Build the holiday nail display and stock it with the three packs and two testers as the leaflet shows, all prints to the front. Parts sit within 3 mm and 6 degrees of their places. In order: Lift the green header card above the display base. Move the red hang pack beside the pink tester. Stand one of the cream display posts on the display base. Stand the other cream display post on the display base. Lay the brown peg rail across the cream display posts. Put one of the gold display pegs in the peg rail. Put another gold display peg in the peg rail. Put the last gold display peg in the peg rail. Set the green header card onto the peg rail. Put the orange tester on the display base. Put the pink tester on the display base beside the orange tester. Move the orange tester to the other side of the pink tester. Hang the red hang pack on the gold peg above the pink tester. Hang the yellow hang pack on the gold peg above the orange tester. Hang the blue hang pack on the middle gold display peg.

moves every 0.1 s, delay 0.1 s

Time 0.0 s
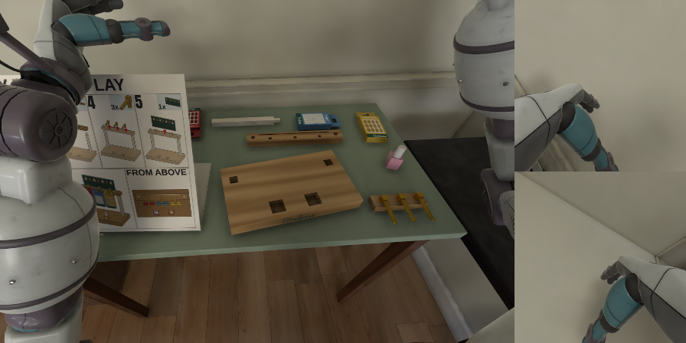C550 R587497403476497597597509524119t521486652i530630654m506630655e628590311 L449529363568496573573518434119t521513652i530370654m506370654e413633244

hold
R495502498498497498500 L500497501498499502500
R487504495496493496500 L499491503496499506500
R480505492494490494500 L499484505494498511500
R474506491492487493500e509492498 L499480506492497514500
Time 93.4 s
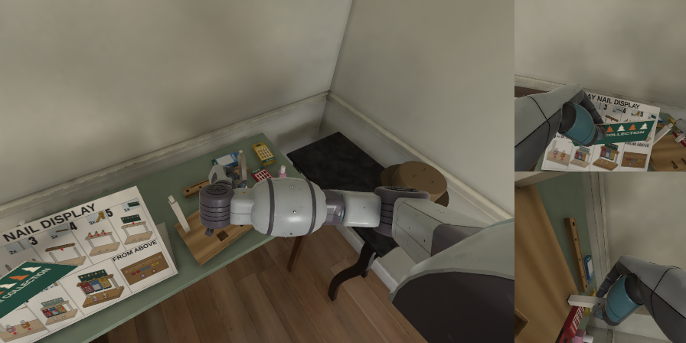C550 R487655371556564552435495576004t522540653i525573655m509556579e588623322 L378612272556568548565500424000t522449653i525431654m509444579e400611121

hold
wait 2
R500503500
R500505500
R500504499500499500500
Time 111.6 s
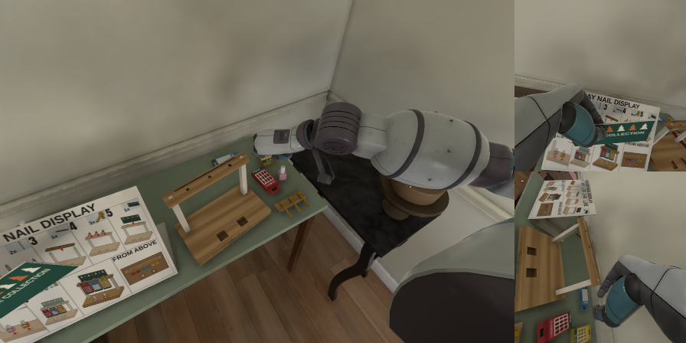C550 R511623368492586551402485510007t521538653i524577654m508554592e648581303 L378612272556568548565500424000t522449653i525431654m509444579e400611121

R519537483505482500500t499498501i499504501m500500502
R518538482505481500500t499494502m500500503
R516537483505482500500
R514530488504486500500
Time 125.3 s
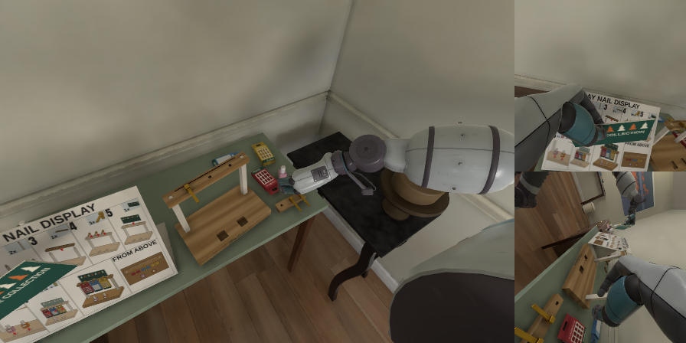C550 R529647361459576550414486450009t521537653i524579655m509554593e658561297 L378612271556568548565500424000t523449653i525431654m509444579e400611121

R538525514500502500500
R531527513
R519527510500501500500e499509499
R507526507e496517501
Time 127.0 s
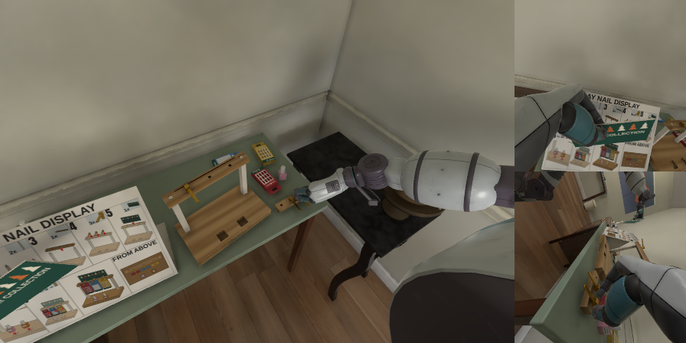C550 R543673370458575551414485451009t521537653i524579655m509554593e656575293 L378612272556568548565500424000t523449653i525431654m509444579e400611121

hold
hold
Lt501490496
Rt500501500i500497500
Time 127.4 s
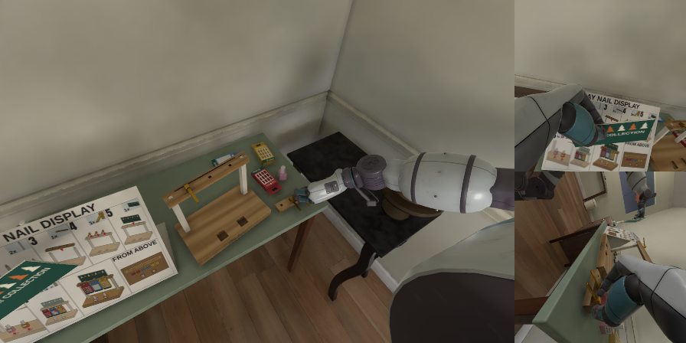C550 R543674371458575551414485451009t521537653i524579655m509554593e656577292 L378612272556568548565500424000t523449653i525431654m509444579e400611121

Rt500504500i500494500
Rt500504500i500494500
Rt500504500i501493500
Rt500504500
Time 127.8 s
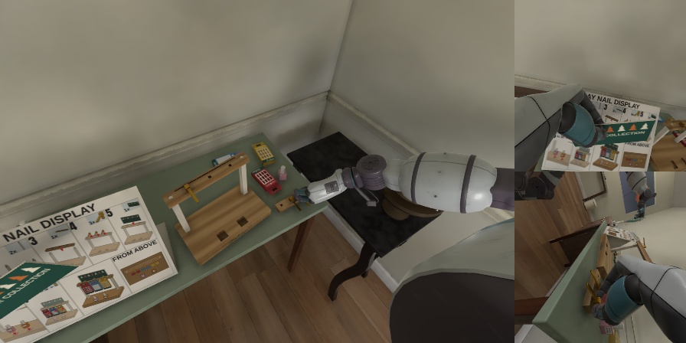C550 R543674371459575551414485451004t522540653i524575655m509554593e656577292 L378612272556568548565500424000t522450653i525431654m509444579e400611121

Rt500504500i500499499
Rt500499500i500498499
Rt500503499i501493498m500500499
Rt501507498i502488497m500500496
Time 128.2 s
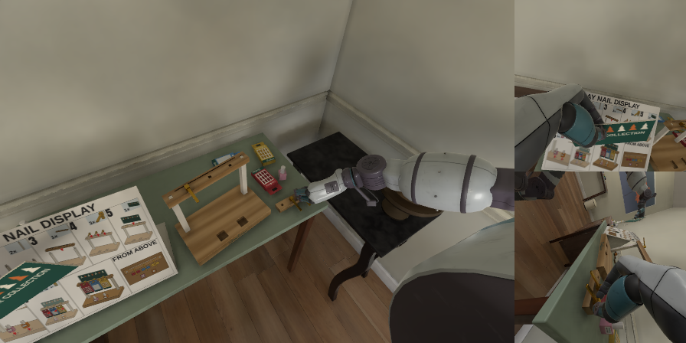C550 R543674371459575551414486451001t521542653i524573655m509554593e656577292 L378612272556568548565500424000t522450653i525431654m509444579e400611121

Rt501512496i502486496
Ri502488496m500500496
R499499500500500498500m500500496
R498498500499500495500m500500496
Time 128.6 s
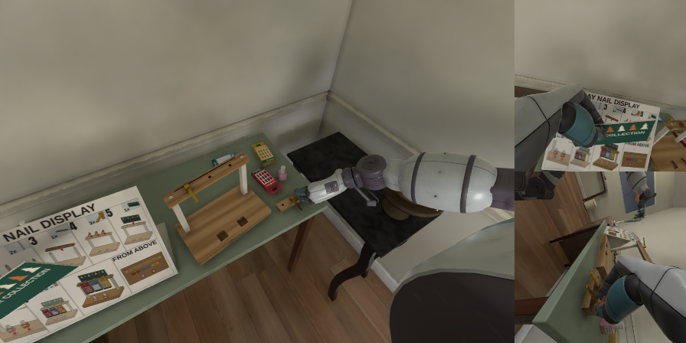C550 R543674371459575551414485451000t521542653i524569655m509554589e656577292 L378612272556568548565500424000t522450653i525431654m509444579e400611121

R497497500500500494500t502512497m500500496
R497495500500500494500
R499489500501500495500m500500496
R500483500501500497500
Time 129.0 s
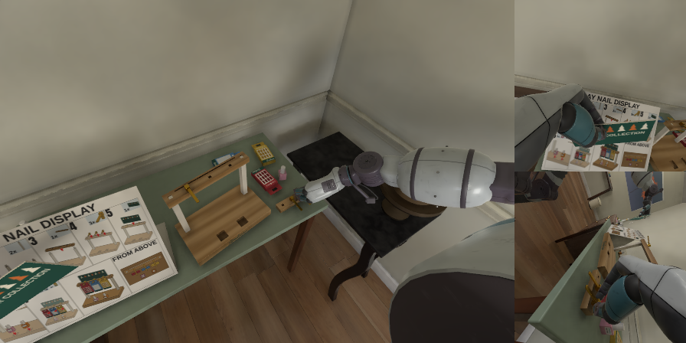C550 R542673371464579551413492451000t521542653i525569655m509555584e656573295 L378612272556568548565500424000t522450653i525431654m509444579e400611121

R501478499500500501500m500500496
R502477500499499504500
R501485500499499504500m500501498
R500495500
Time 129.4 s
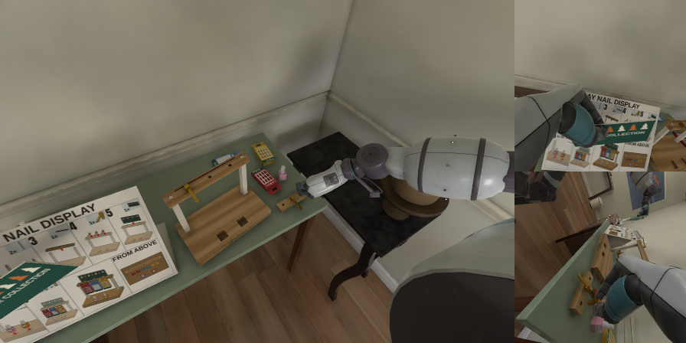C550 R543664371464578551413492451000t521542653i525569655m509555579e657566295 L378612272556568548565500424000t522450653i525431654m509444579e400611121

hold
hold
R487491497
R474481494500499500500
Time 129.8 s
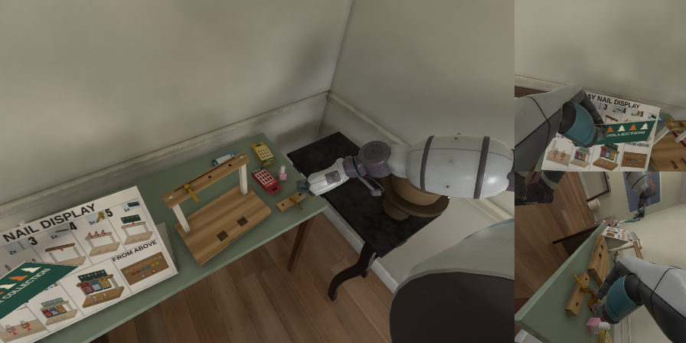C550 R543663371463578551413490451000t521542653i525569655m509556579e658566295 L378612272556568548565500424000t522450653i525431654m509444579e400611121

R463473492
R458469490500498500500e492503513
R455466490500497500500
R456465490500497499500
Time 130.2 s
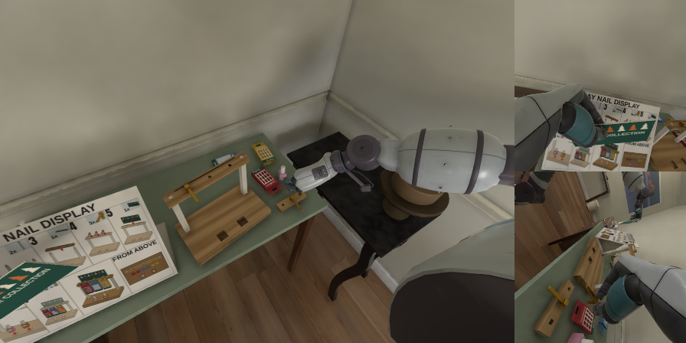C550 R528652368462578550414490449000t521542653i525569655m509556579e655567299 L378612272556568548565500424000t522450653i525431654m509444579e400611121

R459464489499497499500
R462460489499496500500
R463459489499496500500
R462459489500497500500
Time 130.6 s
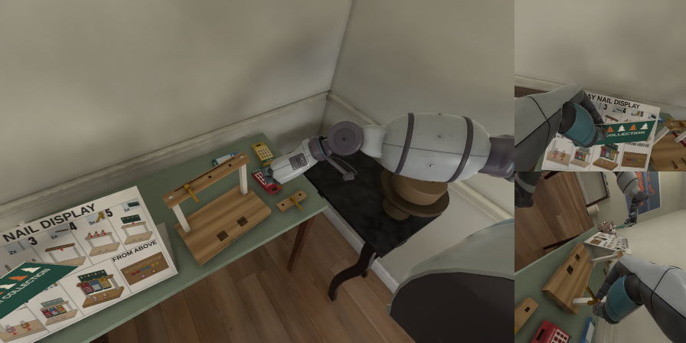C550 R510636363460579547417491445000t521542653i525569655m509556579e650571306 L378612272556568548565500424000t522450653i525431654m509444579e400611121

R461461489500497500500e479511522
R460463489
R456468488499498501500
R452477488499498501500
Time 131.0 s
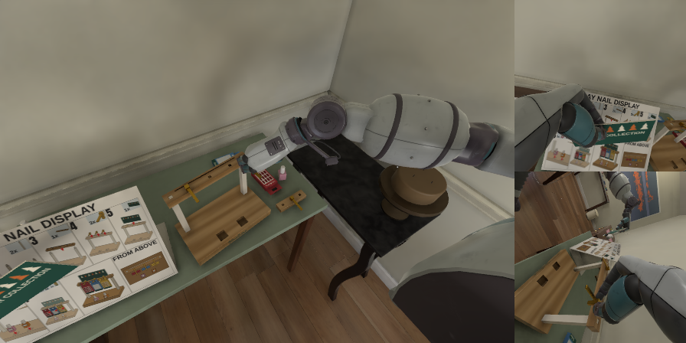C550 R493620359458579546419491442000t521542653i525569655m509556579e641577315 L378613272556568548565500424000t522450653i525431654m509444579e400611122

R450485489
R453495490
R469508493
R486516496
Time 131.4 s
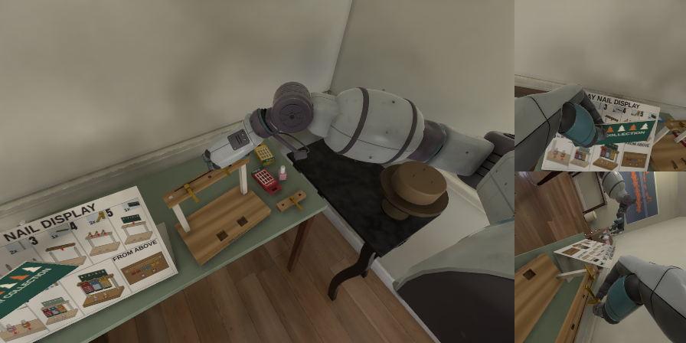C550 R472613354457579544420490440000t521542653i525569655m509556579e623588327 L378613272556568548565500424000t522450653i525431654m509444579e400611122

R498513498
hold
R501500500500499500500
hold
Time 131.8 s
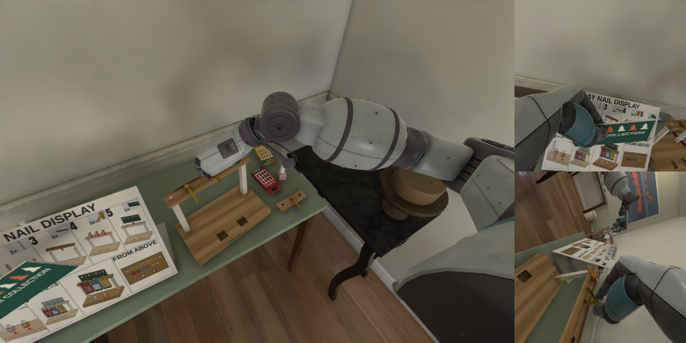C550 R469618353457579544420490440000t521542653i525569655m509556579e620591327 L378613272556568548565500424000t522450653i525431654m509444579e400611122

hold
hold
hold
hold
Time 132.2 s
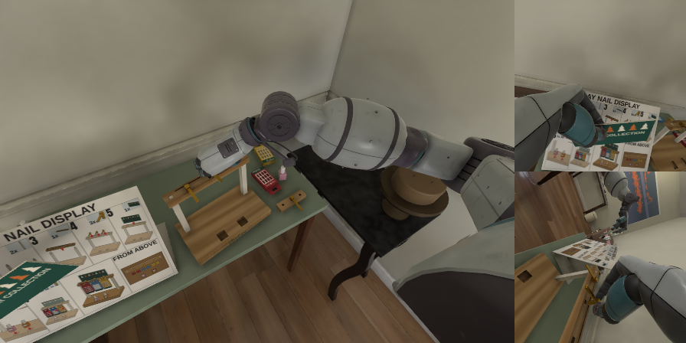C550 R469618353457579544421490440000t521542653i525569655m509556579e620591328 L378613272556568548565500424000t522450653i525431654m509444579e400611122

hold
R499501500499502502500t503512496i502490497
R499503500498503503500
R499505500498502503500
R499504500499502503500
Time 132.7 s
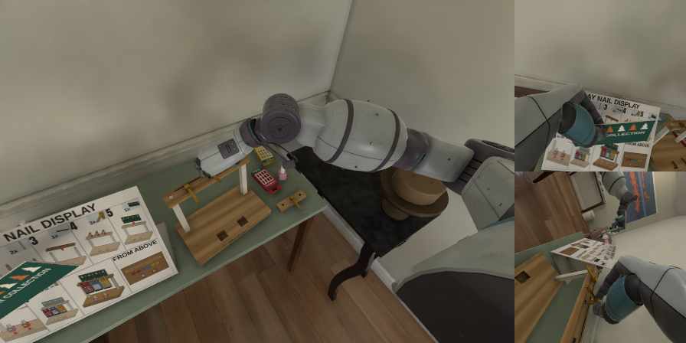C550 R469619353456579543420488442000t522543653i525570655m509556579e621592327 L378613272556568548565500424000t522450653i525431654m509444579e400611122

hold
hold
hold
hold
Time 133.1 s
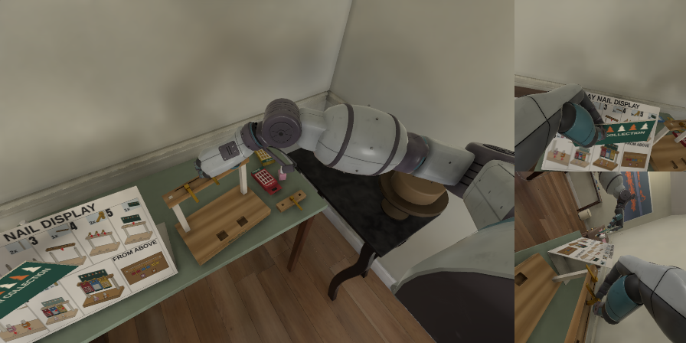C550 R468619353455578544419485443000t522543653i525570655m509556579e621593325 L378613272556568548565500424000t522450653i525431654m509444579e400611122

hold
R501500500499498501500
R501500501498496503500
R502500501497496504500
R502500501498496503500
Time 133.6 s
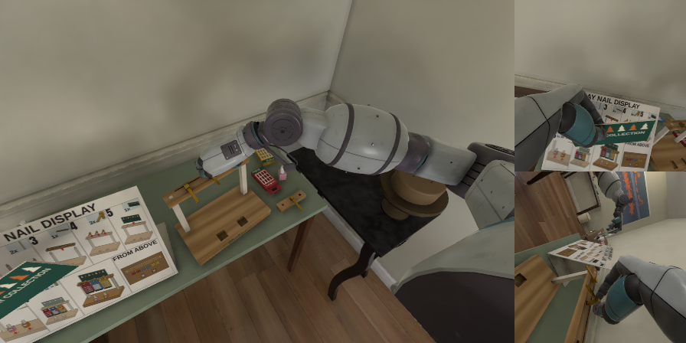C550 R468619353451577540422482441000t522543652i525570655m509556579e622593325 L378613272556568548565500424000t522450653i525431654m509444579e400611122

hold
hold
hold
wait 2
R500501500
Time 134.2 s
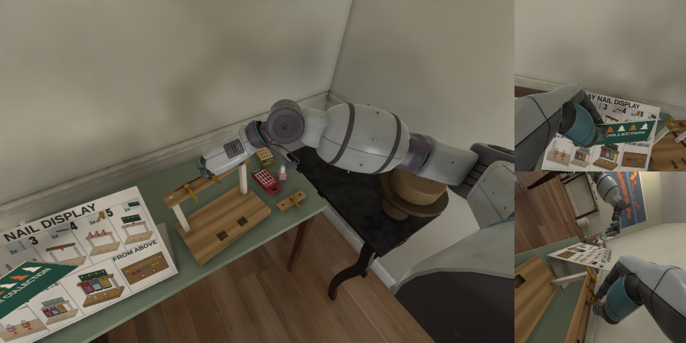C550 R469619353449577538424480439000t522543652i525570655m509556579e623593325 L378613272556568548565500424000t522450653i525431654m509444579e400611122

R499503500
R499504500
R500504500
hold
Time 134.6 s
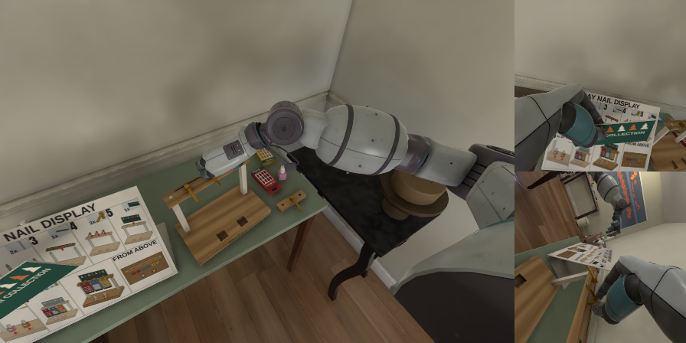C550 R468621353449577538424480439000t522543652i525570655m509556579e623593324 L378613272556568548565500424000t522450653i525431654m509444579e400611122

R500501500
hold
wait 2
R501505501499500501500
R501510501498501502500e504501497
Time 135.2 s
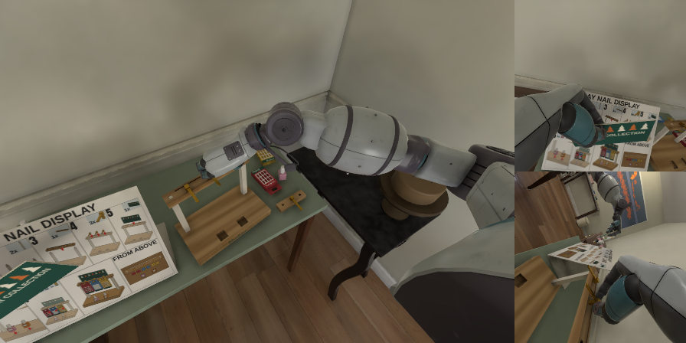C550 R468621353449577538424479439000t522543652i525570655m509556579e623593324 L378613272556568548565500424000t522450653i525431654m509444579e400611122

R501508501498501502500
hold
Ri501488496
hold
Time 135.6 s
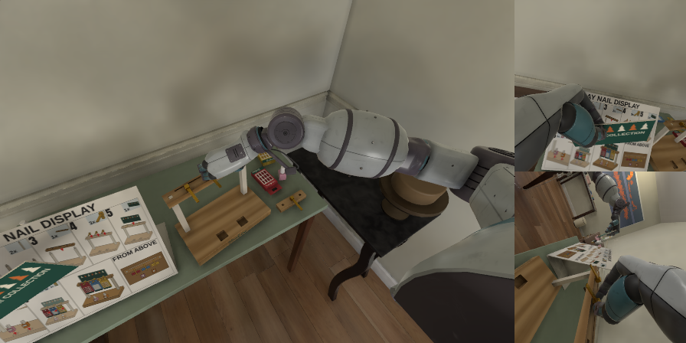C550 R469623353447576537423476440000t522544652i525570655m509556579e624593323 L378612272556568548565500424000t522450653i525431654m509444579e400611121

Rt502508498i501491497
R500501500t501503499i501497499
Rt501500500i501500500
Rt500499500i500501500
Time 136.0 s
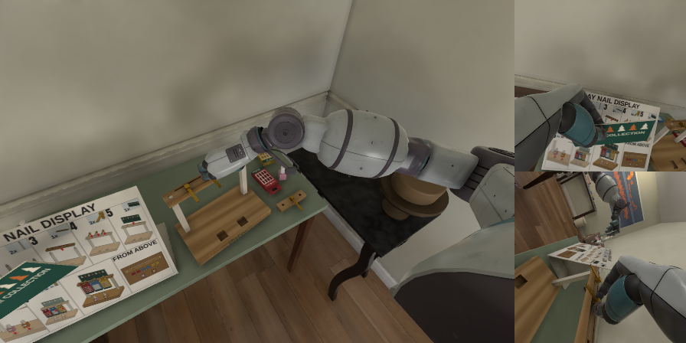C550 R469623353447577537423477440000t521543652i524571656m509556579e624593323 L378613272556568548565500424000t522450653i525431654m509444579e400611122

Rt501499500
Rt501498500i500501500
Rt501496500i500502499
Rt501492500i499507499m500499503
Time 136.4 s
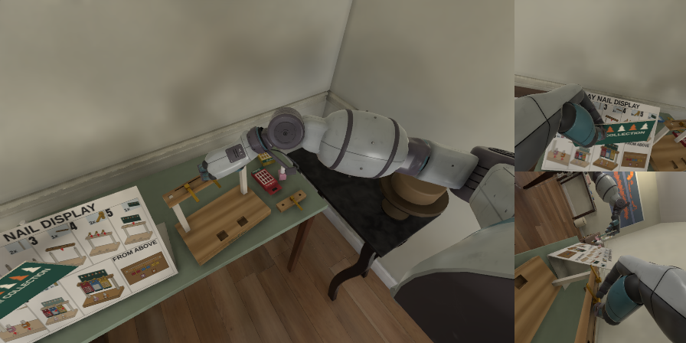C550 R469623353447577537423477440001t521542652i525573656m509556579e624593323 L378613272556568548565500424000t522450653i525431654m509444579e400611121

Rt502490501i499507499m500501506
Rt502490502i499505500m500499505
Rt503491502i500501500m500499509 Lt502491497i501510496
Ri500499500
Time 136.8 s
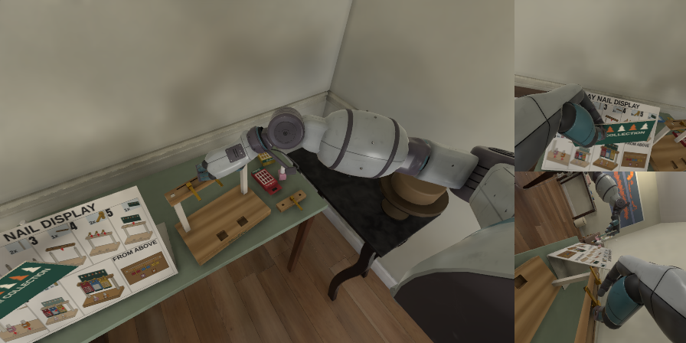C550 R469623353447576537423477440011t519536652i524580655m509555584e624593323 L378613272556568548565500424000t522450653i525431654m509444579e400611122

Rm500500506
hold
R501501500t505494502m499500502
R505491498
